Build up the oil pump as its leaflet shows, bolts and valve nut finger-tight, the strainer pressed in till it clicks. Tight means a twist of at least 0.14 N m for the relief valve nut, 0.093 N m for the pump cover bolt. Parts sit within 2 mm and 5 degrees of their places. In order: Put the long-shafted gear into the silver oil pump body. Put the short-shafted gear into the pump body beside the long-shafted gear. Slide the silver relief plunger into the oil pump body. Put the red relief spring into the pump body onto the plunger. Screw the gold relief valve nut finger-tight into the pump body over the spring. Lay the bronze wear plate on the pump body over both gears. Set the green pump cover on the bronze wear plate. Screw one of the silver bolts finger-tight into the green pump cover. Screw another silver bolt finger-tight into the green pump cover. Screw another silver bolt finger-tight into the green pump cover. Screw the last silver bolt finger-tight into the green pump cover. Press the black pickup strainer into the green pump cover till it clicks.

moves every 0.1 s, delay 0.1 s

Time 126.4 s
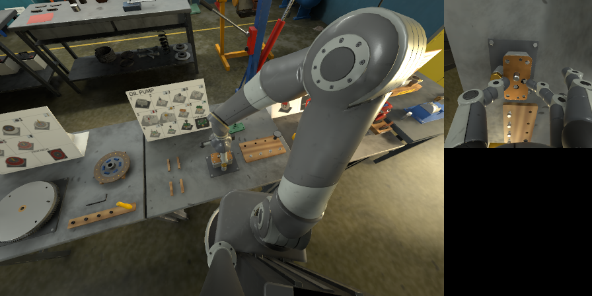C560 R497675341500600500473500596033t500471676i530595677m500527678r470601674e543529299 E508560

hold
R500500500m500488496
Rt500505498i500508496m500491497r500506496
Rt500499499i500520488m500499499r500516489
Rt500496500i500521487m500504500r500517488
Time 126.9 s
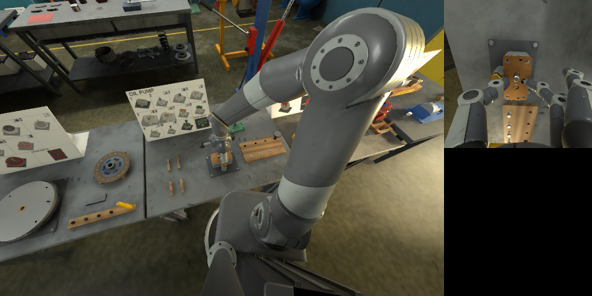C560 R497675341500600500473500596033t500471676i530602673m500527678r470606671e543529299 E508560

Rt500495500i500516489m500505500r500516489
Ri500514490r500512491
Ri500510492
Rt500499500
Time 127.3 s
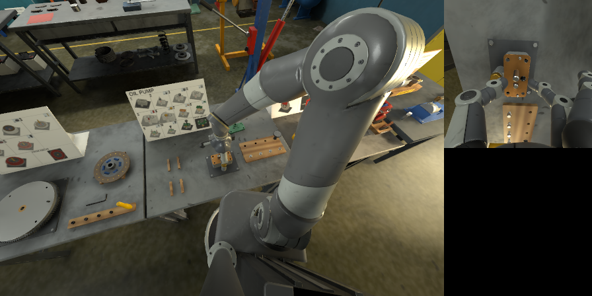C560 R497675341500600500473500596042t500467676i530622659m500531678r470624658e543529299 E508560

hold
Rr500501499
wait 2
Rt500497501i500499501m500503501r500500499
Rt500485504i500491507m500517504r500493505
Rt500461505i500479515m500535504r500483512
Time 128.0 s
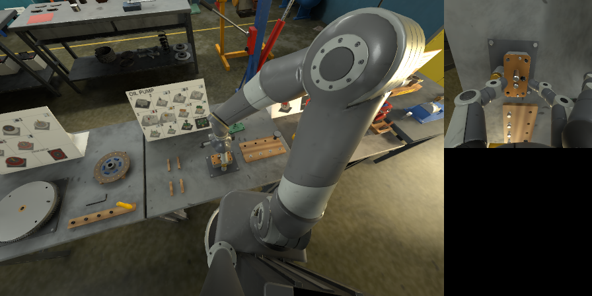C560 R497675341500600500473500596044t500465676i530624657m500533679r470622660e543529299 E508560

Rt500447500i500472518m500551500r500475515
Rt500453497i500474515m500539497r500482510
Rt500469495m500523496r500492504
Rt500487496m500512497
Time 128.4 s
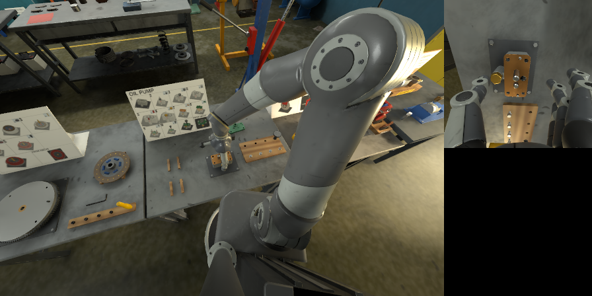C560 R497675341500600499473501596142t500417679i530596676m500582681r470592679e543529299 E508560

Rt500493497m500507498r500504497
Rt500498499r500504497
R501496503500497500500t500506499i500491500m500492499r500493497
R503489507500493500500t500511500i500487500m500489500r500490497
